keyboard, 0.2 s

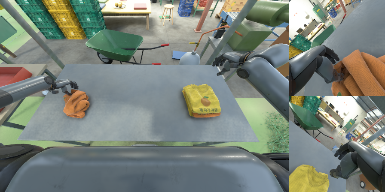R 417 382 420, 1 98 18, 0 -18 98, 45, tips 16 16 124, 26 77 124, 6 78 124, -15 78 121. L -535 592 416, 0 100 0, -26 0 -97, 44, tips 17 -16 123, 26 -77 125, 6 -77 125, -15 -77 121. Base. Head 0 58. Camera 650, 0 85 53, 100 0 0

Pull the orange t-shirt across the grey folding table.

R> x1 L> a1 f2 s2 x8 thumb 0 -5 0 index 0 5 0 middle 0 5 0 ring 0 5 0
